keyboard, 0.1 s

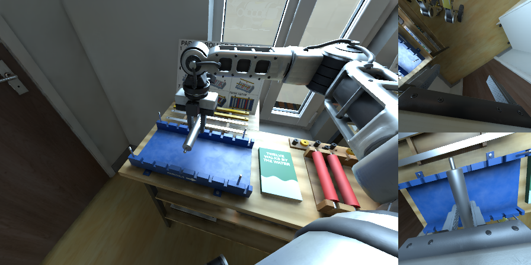R -7 319 359, 0 100 -1, 96 -1 -30, 27. L -428 103 84, 0 100 0, -92 0 -39, 110. Base. Head -23 43. Camera 443, 0 69 73, 100 0 0

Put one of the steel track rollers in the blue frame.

R> a24 w5 x27
